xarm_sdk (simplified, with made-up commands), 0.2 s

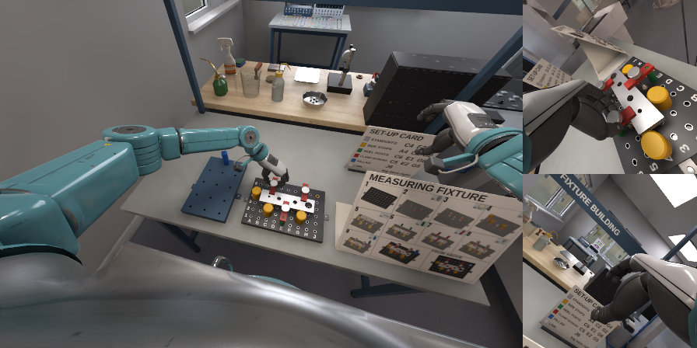R 501 -269 385, 56 0 -83, 83 0 56, 65, tips 15 6 125, 24 87 125, 7 87 126. L 472 65 98, 0 1 -100, -2 100 1, 22, tips 16 -28 124, 24 -65 125, 6 -65 125. Base. Head 14 53. Camera 96 18 661, 58 15 -80, 25 -97 0
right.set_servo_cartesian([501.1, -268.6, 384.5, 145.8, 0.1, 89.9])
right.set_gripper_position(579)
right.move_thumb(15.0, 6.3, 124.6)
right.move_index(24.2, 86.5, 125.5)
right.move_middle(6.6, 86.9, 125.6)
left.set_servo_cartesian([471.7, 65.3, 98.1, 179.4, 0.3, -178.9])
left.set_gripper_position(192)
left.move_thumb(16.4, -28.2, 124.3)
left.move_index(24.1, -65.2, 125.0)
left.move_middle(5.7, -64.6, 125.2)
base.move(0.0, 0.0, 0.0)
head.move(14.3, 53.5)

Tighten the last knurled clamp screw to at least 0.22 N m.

right.set_servo_cartesian([501.5, -268.9, 384.4, 145.8, 0.1, 89.9])
right.set_gripper_position(584)
right.move_thumb(15.1, 6.4, 124.6)
right.move_index(24.2, 86.3, 125.5)
right.move_middle(6.6, 87.1, 125.6)
left.set_servo_cartesian([471.8, 64.2, 97.1, 179.7, -0.2, -202.9])
left.set_gripper_position(60)
left.move_thumb(14.4, -43.2, 119.3)
left.move_index(22.8, -58.4, 123.5)
left.move_middle(5.9, -57.3, 122.0)
base.move(0.1, 0.1, 0.0)
